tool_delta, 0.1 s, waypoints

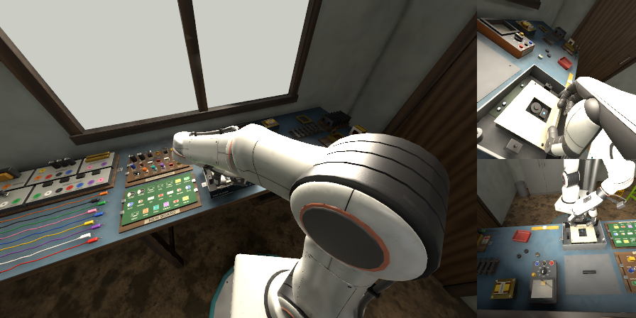R -26 564 417, 1 100 1, 93 -1 36, 32, tips 22 29 159, 22 104 161, 9 62 105, -14 57 94, -31 55 85. Base. Head 4 45. Camera 606, 0 71 70, 100 0 0

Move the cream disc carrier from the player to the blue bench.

R499500506500500500499t500500500i500500500m500500500r500500500l501501499 B500500500 E505499
